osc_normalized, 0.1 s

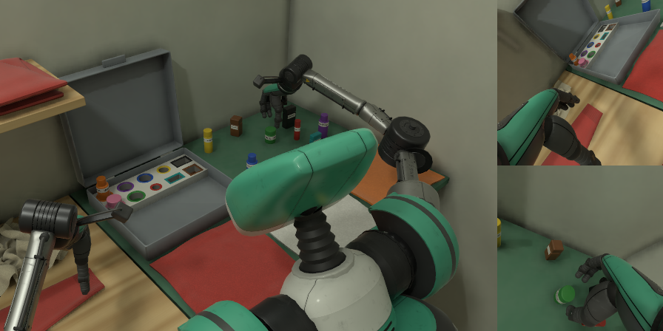R 745 -419 80, 1 1 -100, 96 -28 0, 50, tips 15 14 124, 24 79 125, 6 79 125, -10 41 66, -21 39 60. L 491 273 131, -1 0 -100, -92 40 1, 96, tips 15 12 123, 21 -106 124, 4 -106 125, -13 -107 122, -28 -104 102. Base. Camera -194 457 789, 63 -53 -56, -64 -77 0

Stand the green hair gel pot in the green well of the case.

[0.000, 0.000, -0.008, 0.000, 0.000, 0.000, -0.04, 0.000, 0.000, 0.000, 0.000, 0.000, 0.000, 0.000, 0.000, 0.000, 0.000, 0.000, 0.000, 0.000, 0.000, 0.000, 0.000, 0.000, 0.000, 0.000, 0.000, 0.000, -1.00, 0.000, 0.000, 0.000, 0.000, 0.000, 0.000, 0.000, 0.000, 0.000, 0.000, 0.000, 0.000, 0.000, 0.000, 0.000, 0.000, 0.000, 0.000]
